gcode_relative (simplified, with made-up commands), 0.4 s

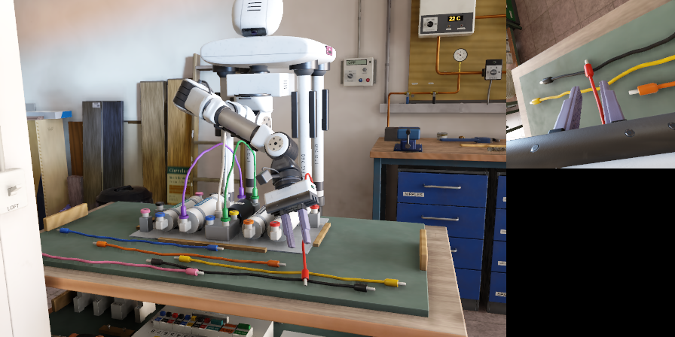R 849 305 89, 49 30 -82, -6 -93 -37, 26. Base. Camera 1785 527 429, -93 -32 -18, -32 95 -2

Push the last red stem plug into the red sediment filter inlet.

G91 G1 X34.8 Y15.3 Z-31.4 A-0.5 B4.0 C6.6 S19.1
